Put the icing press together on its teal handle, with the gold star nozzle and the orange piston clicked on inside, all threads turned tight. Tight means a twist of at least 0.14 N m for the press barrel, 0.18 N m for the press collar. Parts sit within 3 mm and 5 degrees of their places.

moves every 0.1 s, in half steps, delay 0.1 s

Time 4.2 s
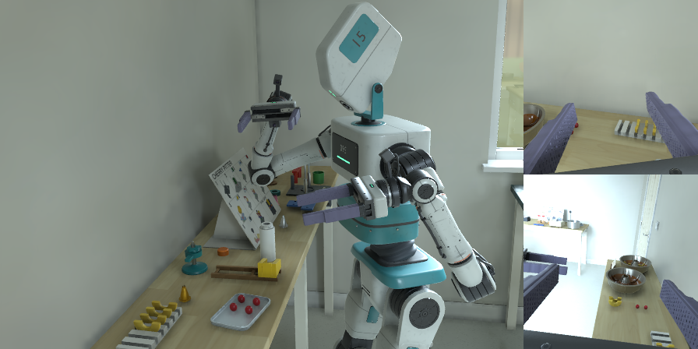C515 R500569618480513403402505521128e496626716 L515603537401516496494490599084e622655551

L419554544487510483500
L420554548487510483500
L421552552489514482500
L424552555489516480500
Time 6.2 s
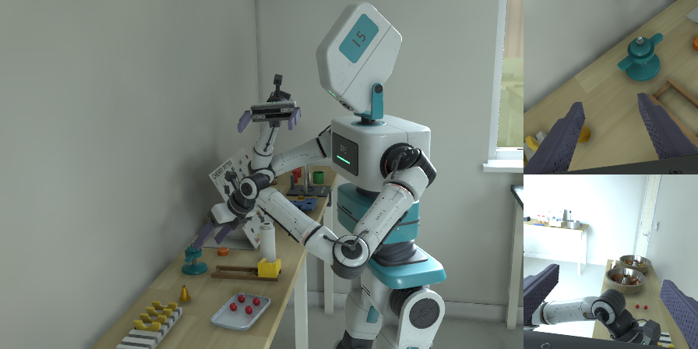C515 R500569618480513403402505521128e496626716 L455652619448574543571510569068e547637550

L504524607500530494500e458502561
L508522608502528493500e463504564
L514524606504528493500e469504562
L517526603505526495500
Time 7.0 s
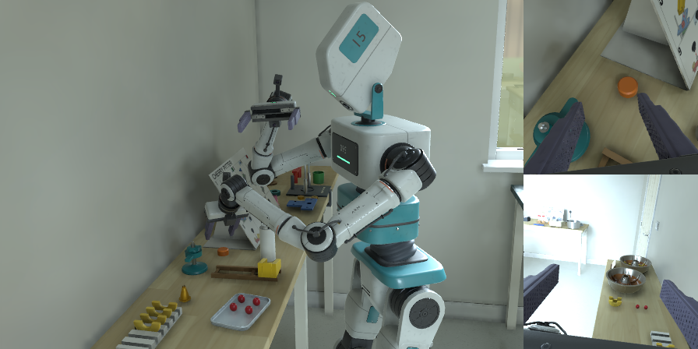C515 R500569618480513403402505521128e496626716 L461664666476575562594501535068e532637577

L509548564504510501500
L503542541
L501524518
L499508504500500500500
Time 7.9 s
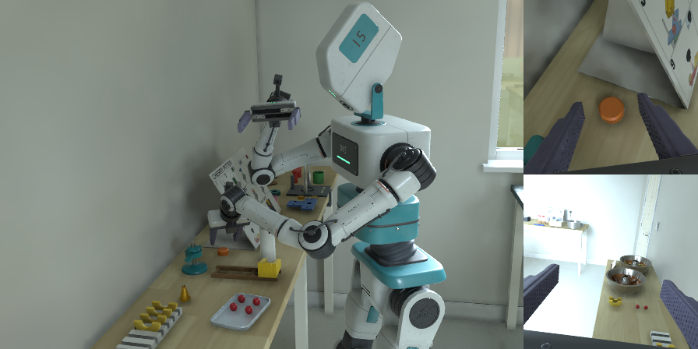C515 R500569618480513403402505521128e496626716 L463674679481574565596500529068e532640588

L494534516
L493536519
L494532516
L497524511
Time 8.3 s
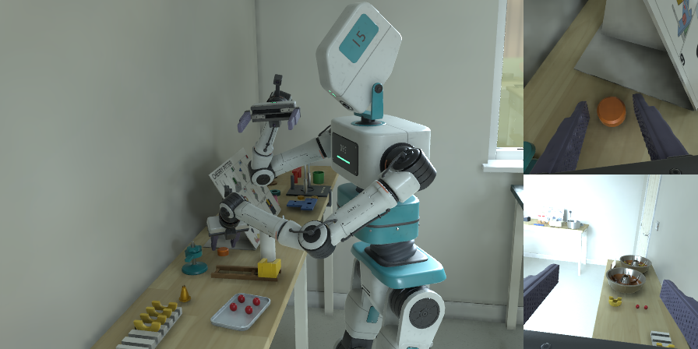C515 R500569618480513403402505521128e496626716 L461681682481574565596500529056e532641591

L500512506
hold
L500500500
hold
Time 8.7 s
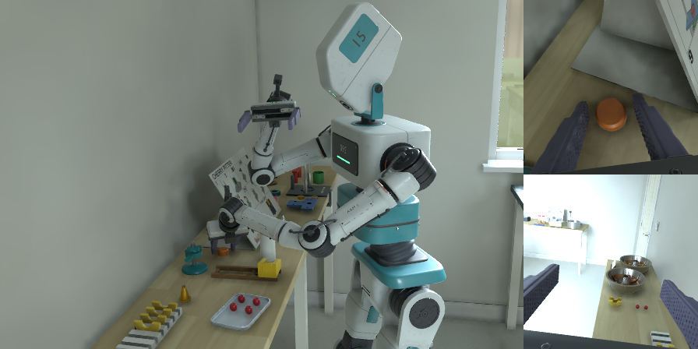C515 R500569618480513403402505521128e496626716 L461684684481574565596500529056e533642593

L500500500500500500465
hold
hold
hold
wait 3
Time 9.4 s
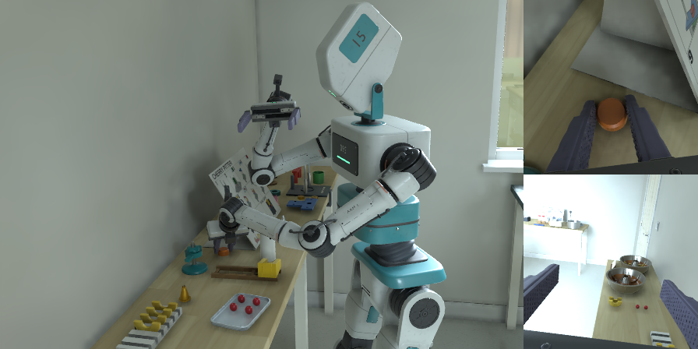C515 R500569618480513403402505521128e496626716 L461684684481574565596500529037e533642593

hold
L498476499e498498501
L495452495500498500500
L483434484500490500500
L471422470500484500500
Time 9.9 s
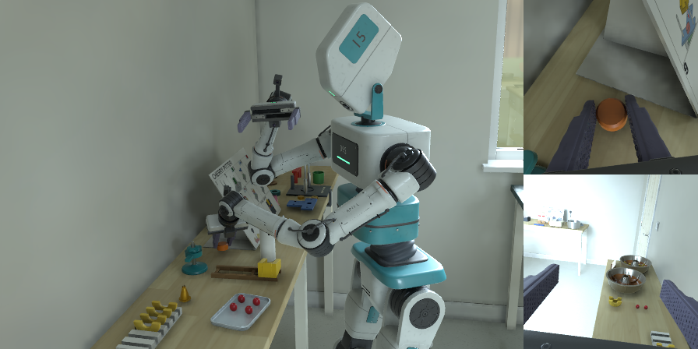C515 R500569618480513403402505521128e496626716 L460677683479574564595500530037e532641593

L462424458500478500500
L455432448500474500500
L451440439500468500500
L449450431500464500500
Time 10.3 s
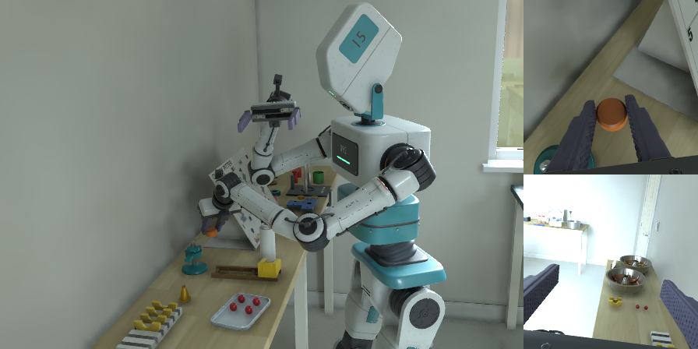C515 R500569618480513403402505521128e496626716 L451661673468574560588500547037e529635588

L449466427500462500500
L452482428500464500500e503496479
L467502445500472500500e507506486
L480516464500482500500e510512489
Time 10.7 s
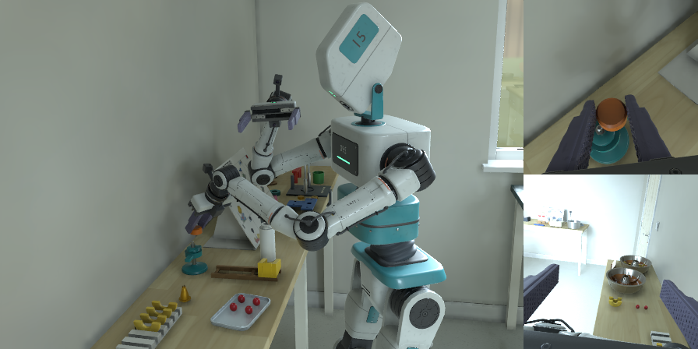C515 R500569618480513403402505521128e496626716 L442655659455574550574500567037e528632582

L492514484
L498504494498496501500
L499500498
hold
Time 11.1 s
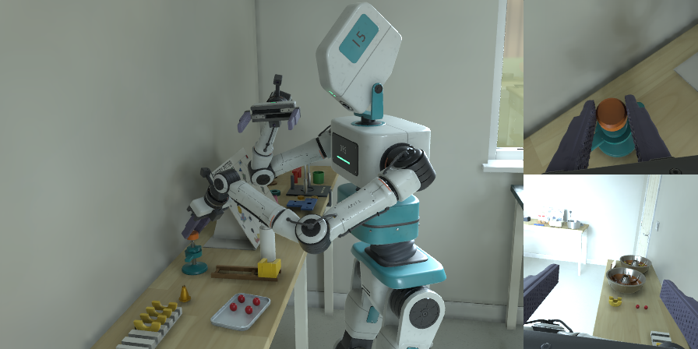C515 R500569618480513403402505521128e496626716 L439657654451574546568500573037e529633580

hold
L500506500
L498514501
L498518501
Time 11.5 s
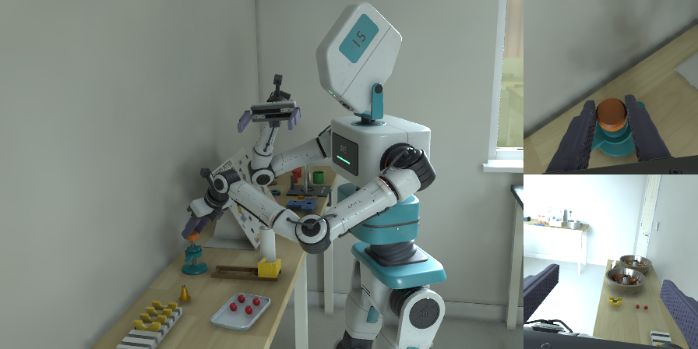C515 R500569618480513403402505521128e496626716 L439658654451574546568500573037e529633581

L500514500
L502512499
L500512500
L500512500
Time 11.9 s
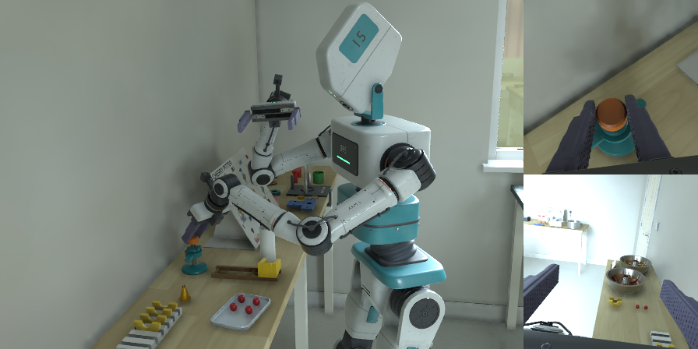C515 R500569618480513403402505521128e496626716 L439661654451574546568500573037e530635581

L500514500
L500516500
L500522500
L500528500499500498500
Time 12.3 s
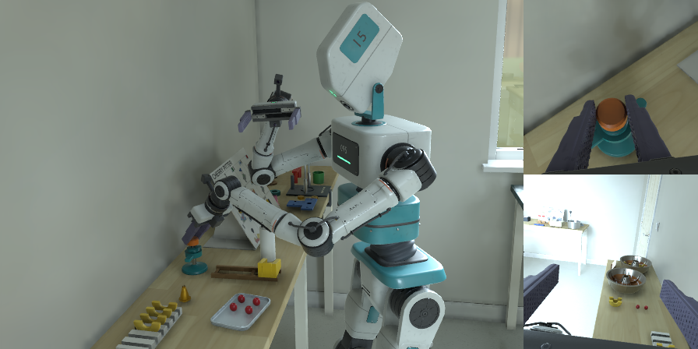C515 R501569617480513403402505521128e496626716 L439662654450573546568500573037e530635580

L500532500
L500536500
L500538500
hold
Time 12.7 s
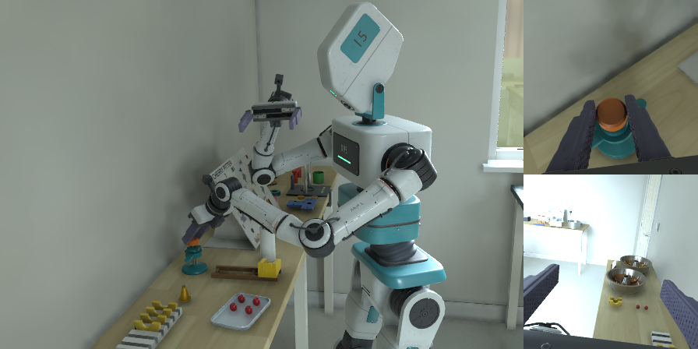C515 R501569617480513403402505521128e496626716 L439662654449572547568501573037e531636580

hold
L500546500
L500552500
L502556499
L501560498
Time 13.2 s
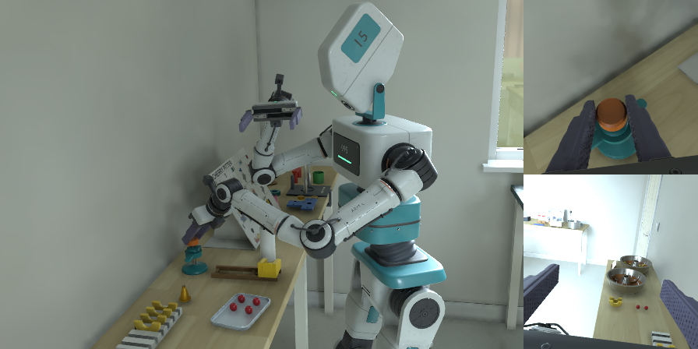C515 R501569617480513403402505521128e496626716 L439662654448571547568501573038e531637580

L501558498
L503558497
hold
hold
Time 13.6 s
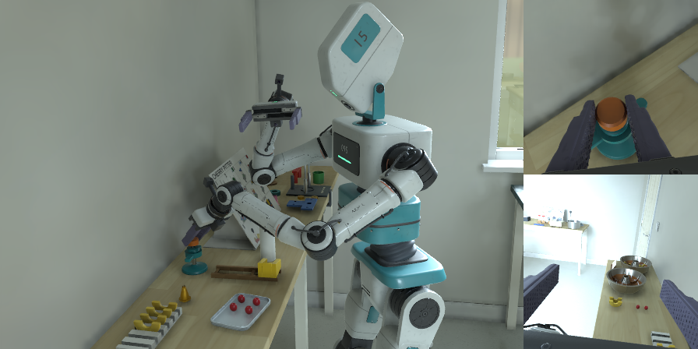C515 R501569618480513403402505521128e496626716 L439663654448570548568501573037e532638579

hold
L501530498
L502510499493500489519
L502504499
L502502499497500497500
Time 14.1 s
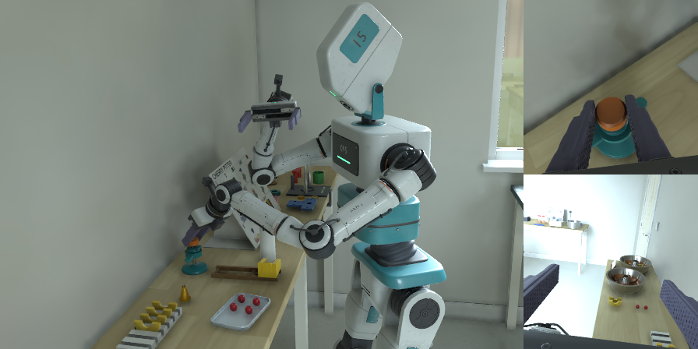C515 R501569618480513403402505521128e496626716 L439663654449572547568500573037e531637580

hold
hold
hold
hold
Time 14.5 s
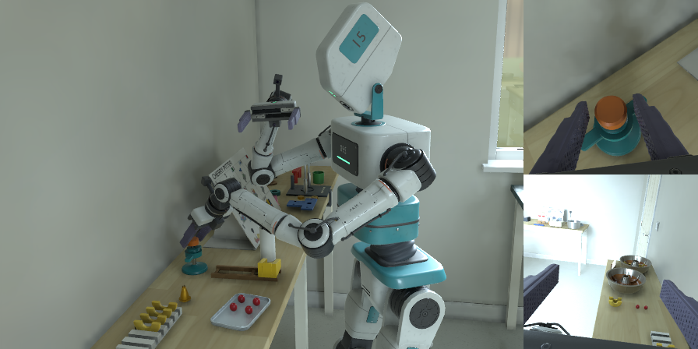C515 R500569618480513403402505521128e496626716 L439664654450574546568500573056e531636580

hold
R505526503511500503460 L510478491
R512554507522498506460 L520460480
R516574512531496508460 L523468471503500503500
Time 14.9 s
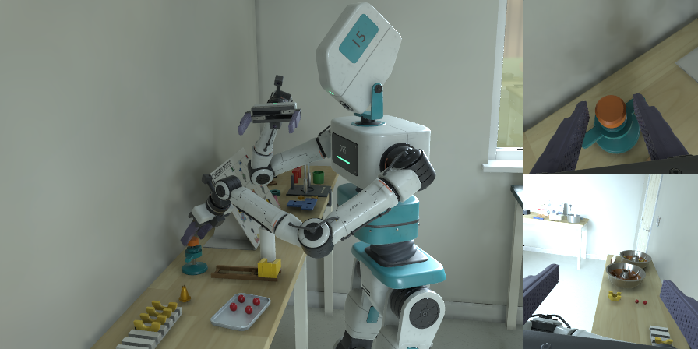C515 R501571618480516403402504521128e496625716 L440662653450574546568500573056e531635579

R517588518538494511500 L526492464506500507540
R514590523540492510500 L533526452511498511540e562558446
R512588528542492510467 L538552448517498518540
R508586531542492510500 L536564464520498522540
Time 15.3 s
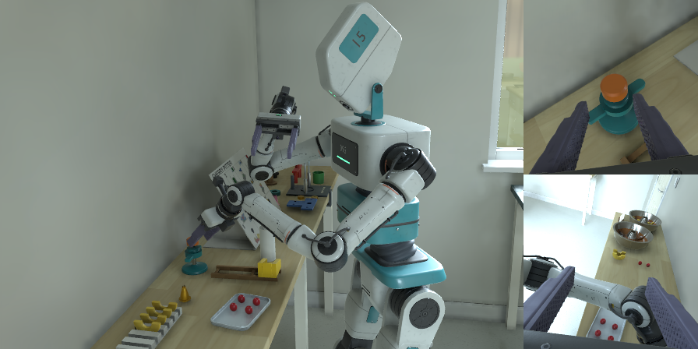C515 R504589622482539410402491516089e496623722 L446660645446569549567500574056e538641569

R505582536541490508500 L526562487520498522530
R503580541541488508500 L507550513515498517500
R503578541541486508500e498492509 L495538526509498512500
R499576544541486506500e498488515 L493522520
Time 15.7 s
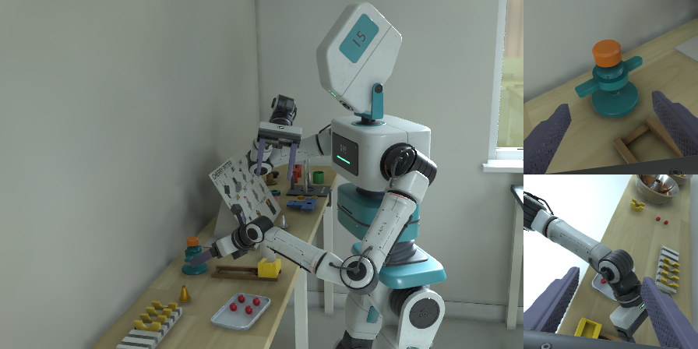C515 R506609630485566427402480502078e495619727 L451673642435551557566500575103e555655563

R498574546540486504500e498474530 L497508505502500501500
R497572550538484504500e500468533 L500500500
R495570553538484504500e501464535
R494568555540484502500e500456533
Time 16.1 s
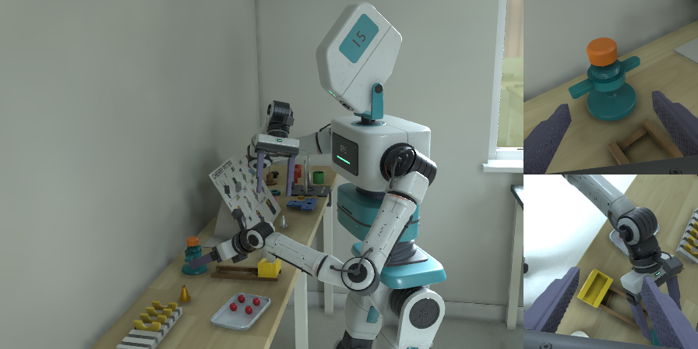C515 R505626641490585448404478484078e495615732 L450675644435549557566500575103e557657565

R492564556539482500500e500464525 L500500500
R489564559539482498500e501470520
R488564563537482498500e504462522
R484560564537480498500e502468516
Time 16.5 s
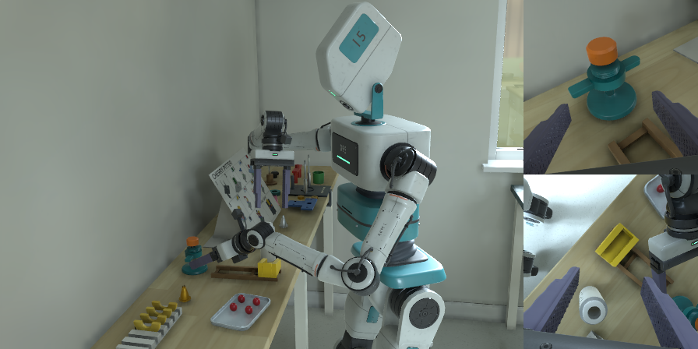C515 R503640654495596474407486466078e496607738 L450675644435549557566500575103e557657565

R484558564536480497500e502468514
R485552554530486496500e502480506
R488540540520490497500
R495524520510494497500
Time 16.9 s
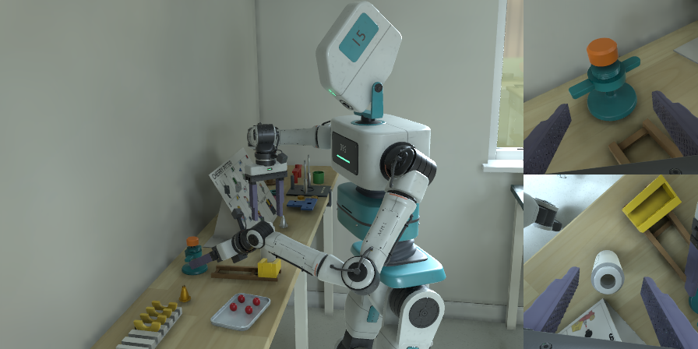C515 R500652666499600497412498452078e496601741 L450675644435549557566500575103e557656565

hold
R500500500
hold
R500502500500500500490
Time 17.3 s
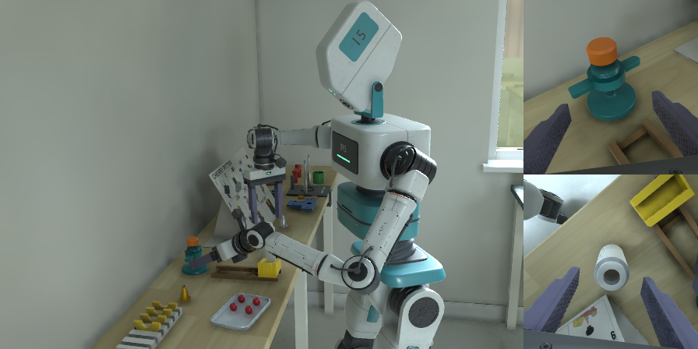C515 R499654668500600500413500451078e496602742 L450675644435549557566500575103e557656565

R499516498
R501532496501500502500
R501544496
R499548498
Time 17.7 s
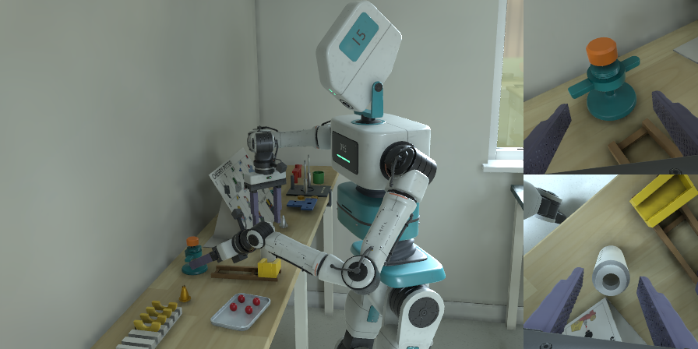C515 R499659668500600500413500451068e496604742 L450675644435549557566500575103e557656565

R500540500
R501530502
R500516500
hold
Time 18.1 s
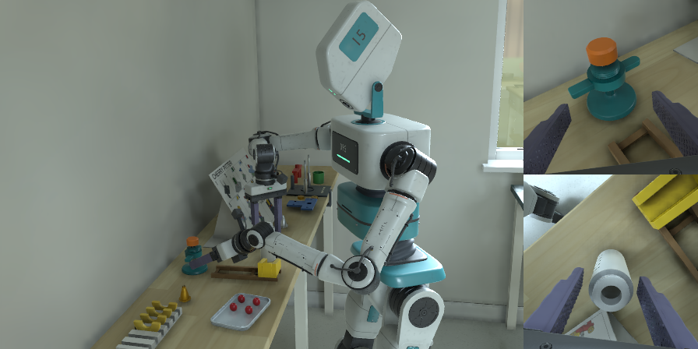C515 R499667668499600500413500451068e497608742 L450675644435549557566500575103e557656565

hold
R500500500
R500500500500500500464
hold
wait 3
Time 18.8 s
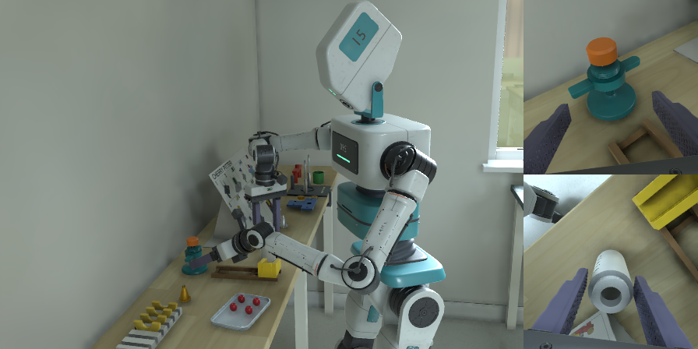C515 R499667668499600500413500451049e497608742 L450675644435549557566500575103e557656565

hold
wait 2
R496472501
R489442499500494500500
R470424496500480500500
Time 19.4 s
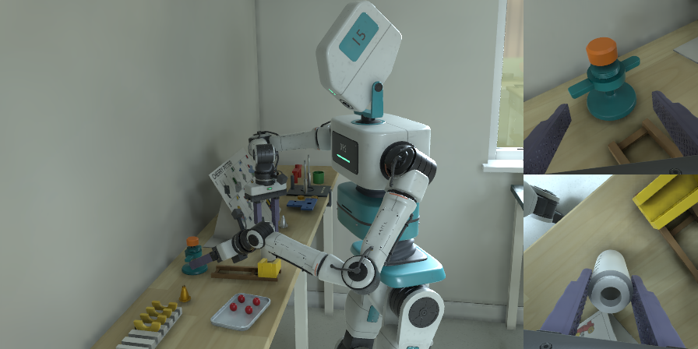C515 R499667668500600500413500451048e497607742 L450675644435549557566500575103e557656565

R447418495500464500500e492434492
R424424493500450500500e493438489
R412438488500442500500e494446477
R407452483500434500500e492454469 Le500500500
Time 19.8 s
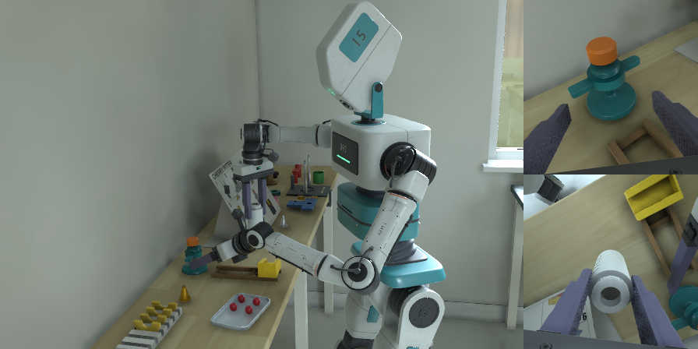C515 R490650667499600500424499435048e496596740 L450675644435549557566500575103e557656565

R404460482501430502500e489470459
R406468480499430502500e491476457
R409478479499430502500e491486449
R411482476499430502500
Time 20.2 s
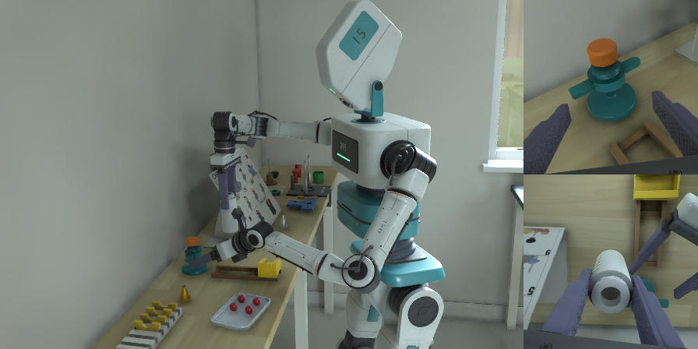C515 R468639663501600500471500404048e493588731 L450675644435549557566500575103e557656565

R416488473501428504500
R421496469501428504500
R429502467501432502500
R445512471499446502500
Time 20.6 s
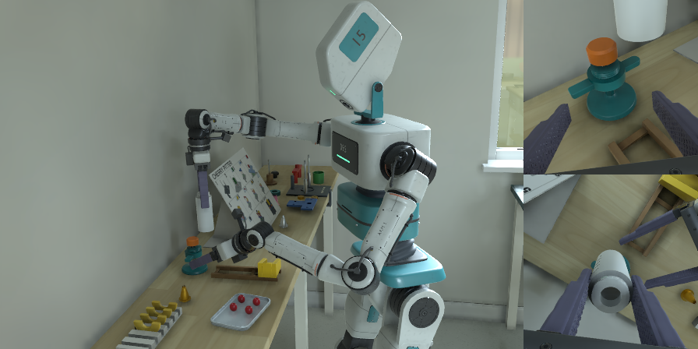C515 R449636657501600500524499403048e492586716 L450675644435549557566500575103e557656565

R463516479499460504500
R480512489501478504500
R495506495501492502500
hold
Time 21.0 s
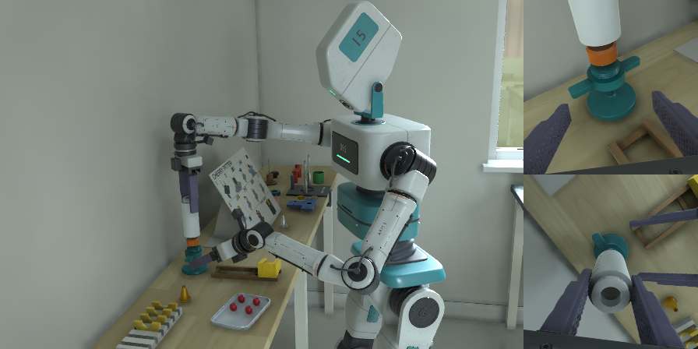C515 R441638652500600500552500415048e492586705 L450675644435549557566500575103e557656565

hold
R500506500 L497504503501496502500
R501514498501500498500 L492508508503492503500
R501522498 L488514516503490505500
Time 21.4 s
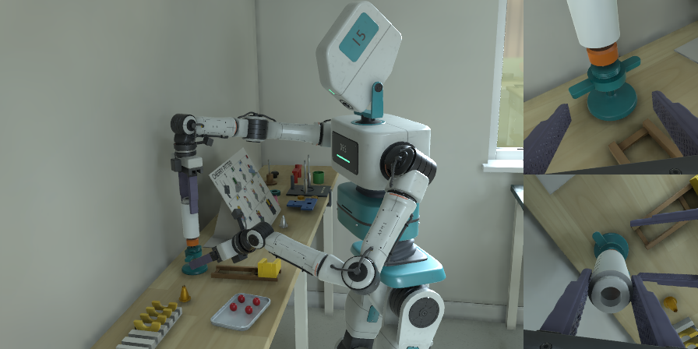C515 R441639652500600499553500415048e492586706 L450675644434549557565500576103e557657566

R502524499 L484518517504488507500
R501526502 L478520520503490505500
R501526502 L471520522503494503500
R500526500 L469520523502496501500
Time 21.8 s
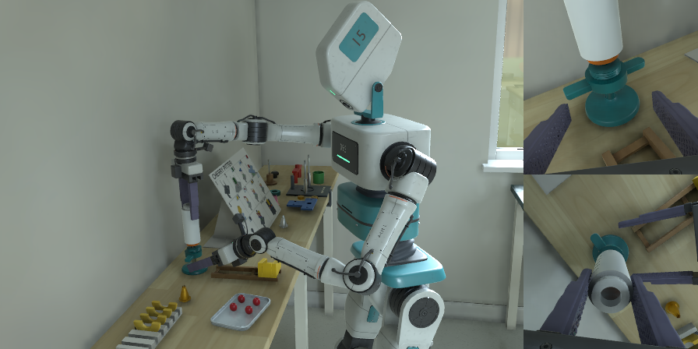C515 R441644652501600500553500415048e492589706 L447679648428544553559500581103e559661573

R498522501 L469520523
R500518500 L474514519
R500516500 L483508513500500500464
R500510500 L491506505
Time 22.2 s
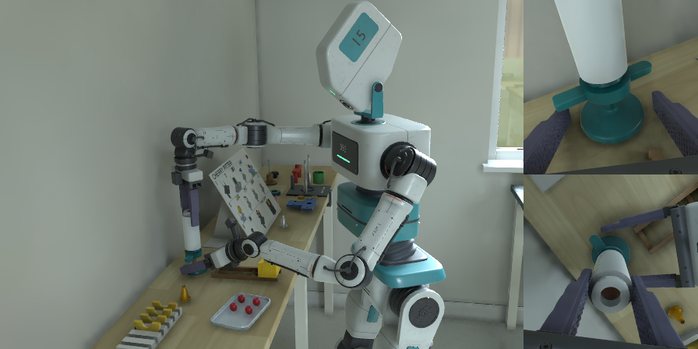C515 R441649652501600500553500415048e491591706 L440683653426543552558500582103e554660580

R500510500
hold
hold
R498510501 L502508499498500501500
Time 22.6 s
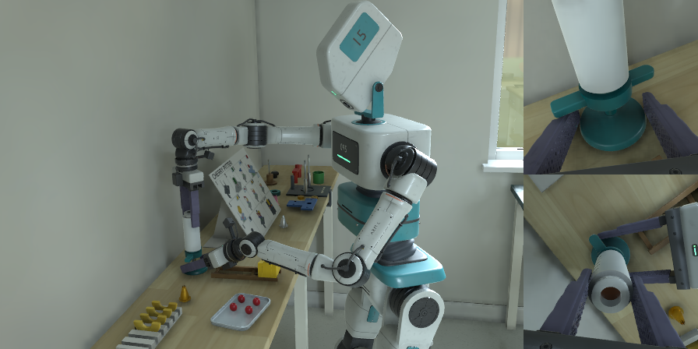C515 R441649652500600500553500415048e491591707 L439683654426543552558500582079e553659580

hold
hold
hold
R498512501500518500500
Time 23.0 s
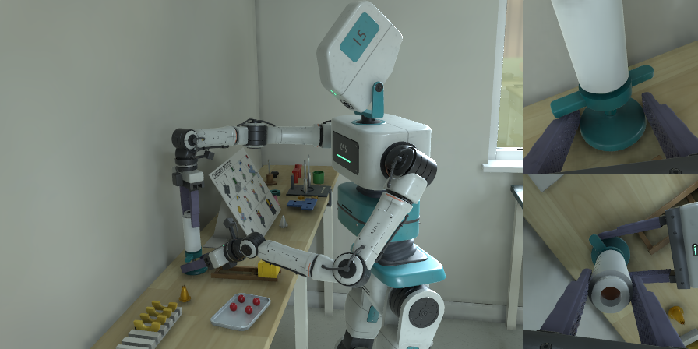C515 R441649652500600500553500415048e491591707 L439683654426542552558500582078e553660581

R498512501500538500500
R498512501500568500500
R498512501500596500500
R498512501500608500500
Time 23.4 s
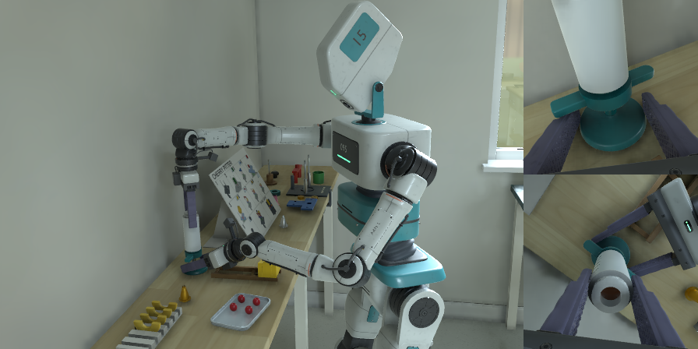C515 R441649652500600500527500404048e491592707 L439683654426542552558500582078e553660581

R498512501500610500500
R498512501500610500500
R499512502500612500500
R499512502500612500500
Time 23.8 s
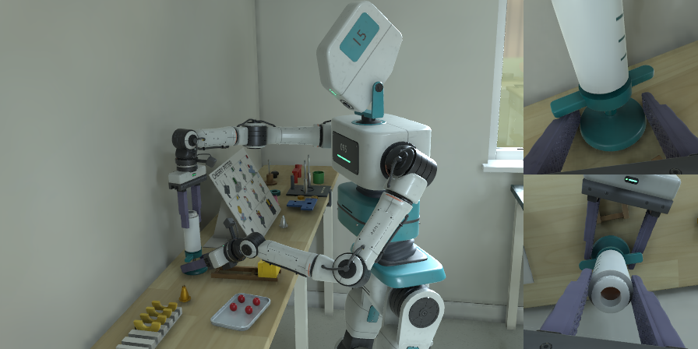C515 R441649652500600500440500420048e491592707 L439683654426542552558500582078e553660581

R499510502500610500500
R499510502500610500500
R499510502500612500500
R499508502500612500500
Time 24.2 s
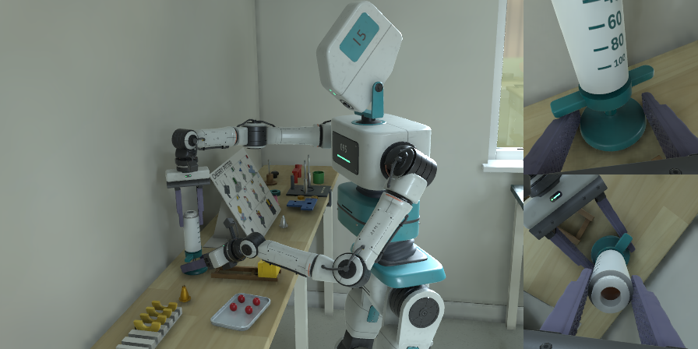C515 R441649652500600500400500490048e491592707 L439683654426542552558500582078e553660581

R499508504500610500500
R499506504500610500500
R499506502500612500500
R501504502500612500500
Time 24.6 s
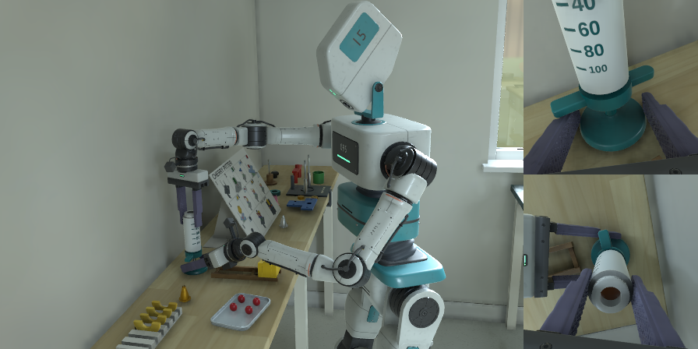C515 R441649652500600500426500567048e491592707 L439683654426542552558501582078e553660581

R501504502500606500500
R501502502500580500500
R500502500502552499513
R500502500502526499500
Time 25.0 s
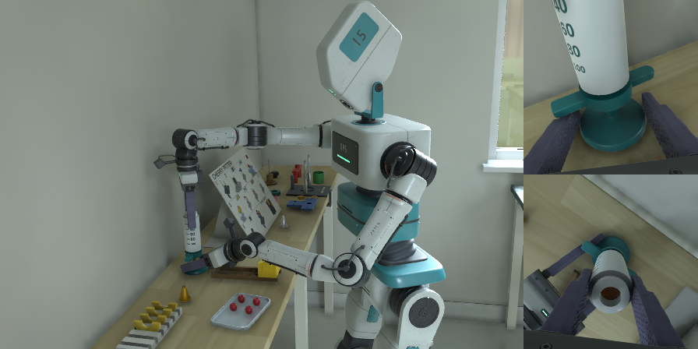C515 R441650652499600500484500599048e491592707 L439683654426542552558500582078e553660581

hold
hold
R501500502500500500500
hold
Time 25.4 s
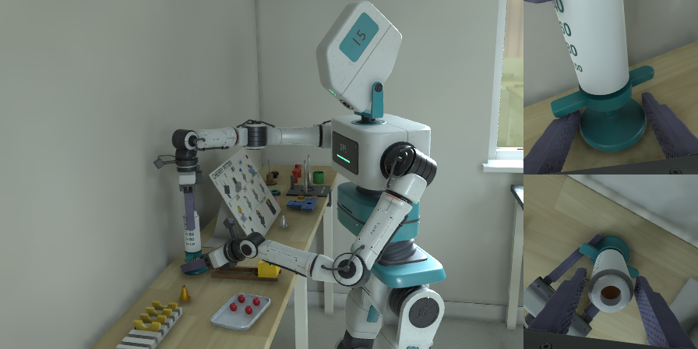C515 R441650652500600500491500600061e491592707 L439683654426542552558500582078e553660580

R498500501500494500500
R498500499500466500500
R499500498500436500500
R500500500500416500500
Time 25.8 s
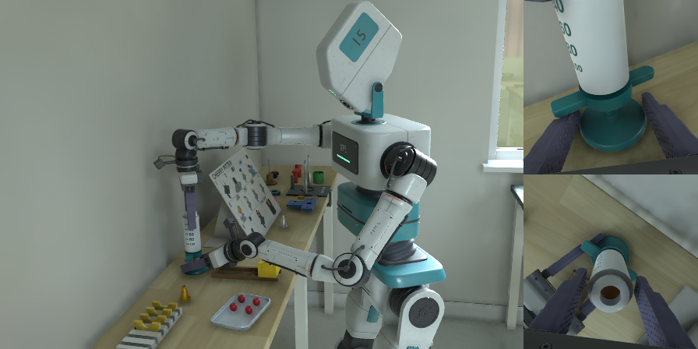C515 R441650652500600500474500596061e491592707 L439683654426542552558500582078e553660581

R498500501500406500500
R498500501500404500500
R500500500500402500500
R500500500500402500500
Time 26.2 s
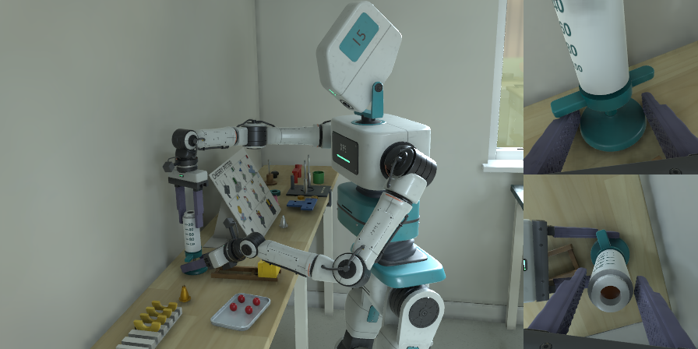C515 R441650652499600500417500556061e491592707 L439683654426542552558500582078e553660581

R500502500500402500500
R500502500500402500500
R500500500500402500500
R500500500500402500500
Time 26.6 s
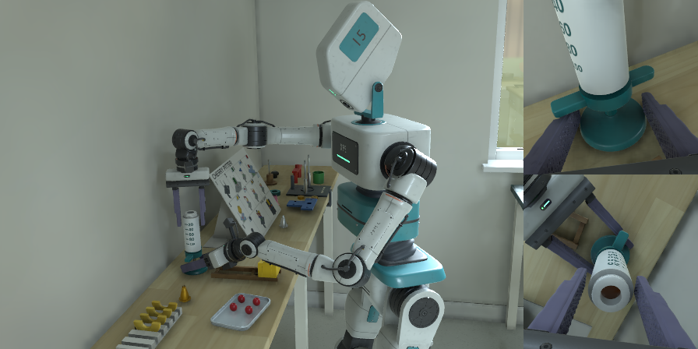C515 R441650652499600500400499495061e491592707 L439683654426542552558500582078e553660581

R500500500502402499500
R500500500502402499500
R500500500500402500500
R498502501499402498500
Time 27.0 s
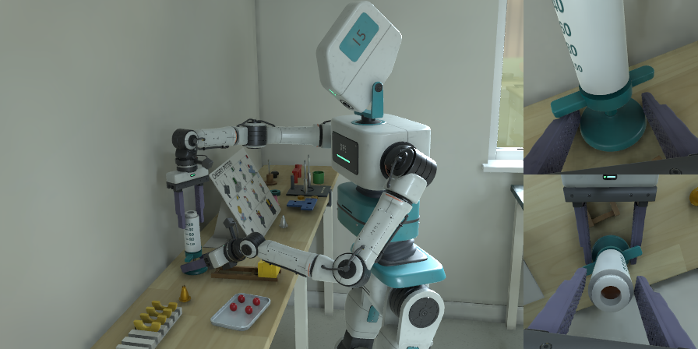C515 R441649652500600500437500422061e491591707 L439683654426542552558500582078e553660581

R500502500500406500500
R500500500500422500500
R499500502500442500500
R500500500500468500500
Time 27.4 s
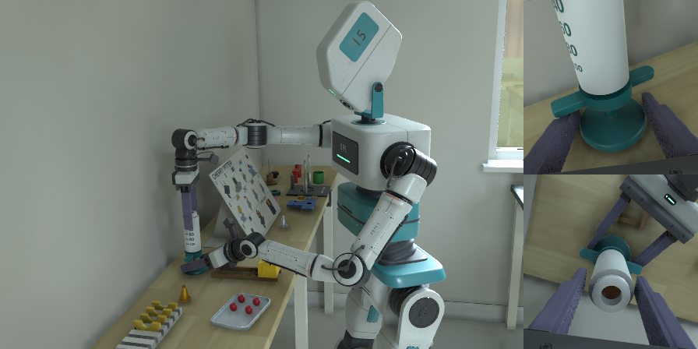C515 R441649652500600500496500400061e491591707 L439683654426542552558500582078e553660581

hold
hold
R498502501500502500471
hold
hold
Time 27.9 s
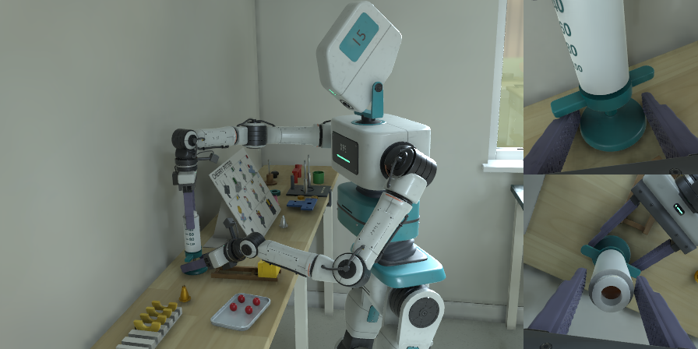C515 R441650652500600500505500400061e491591707 L439683654426542552558500582078e553660581

R500500500
hold
hold
hold
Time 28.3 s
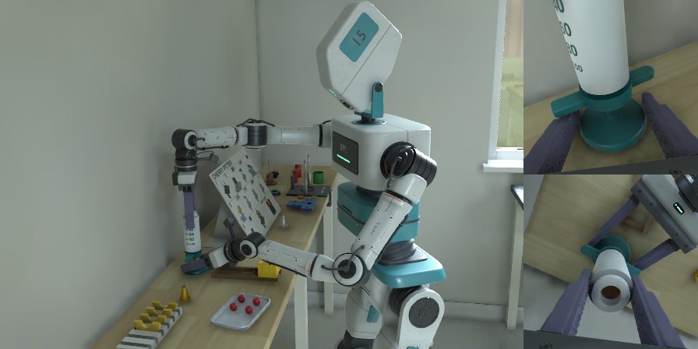C515 R441650652500600500505500400048e491591707 L439683654426542552558500582078e553660581

hold
R500502500500516500500
R500502500500536500500
R500504500500566500500
R500504500499592498500
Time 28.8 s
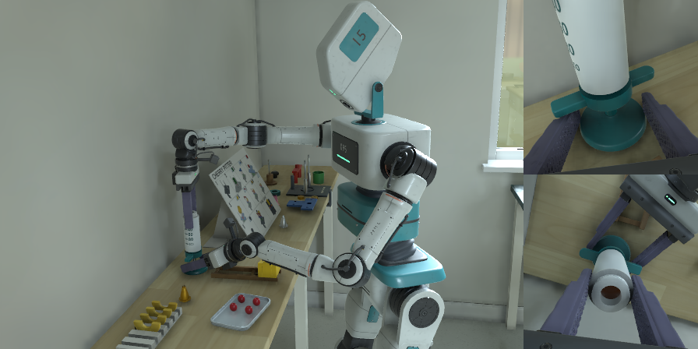C515 R441650652500600500485500401048e491592707 L439683654426542552558500582078e553660581

R500504500499602498500
R500504500500604500500
R500504500500606500500
R500504500500606500500
